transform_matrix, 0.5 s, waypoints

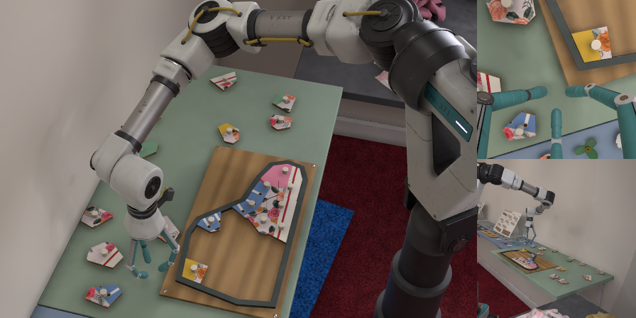R 490 -304 72, -1 0 -100, -1 100 0, 29, tips 0 -21 200, 18 10 200, -18 10 200. Base. Camera 714 613 1420, -29 -61 -73, -91 42 1
matrix: -1.000 -0.013 -0.005 0.490 -0.013 1.000 0.002 -0.304 0.005 0.002 -1.000 0.072; gripper: 0.029; thumb: 0.000 -0.021 0.200; index: 0.018 0.010 0.200; middle: -0.018 0.010 0.200
base: 0.000 0.000 0.000

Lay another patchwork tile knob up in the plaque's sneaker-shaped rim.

matrix: -1.000 -0.013 0.000 0.599 -0.013 1.000 0.000 -0.319 0.000 0.000 -1.000 0.059
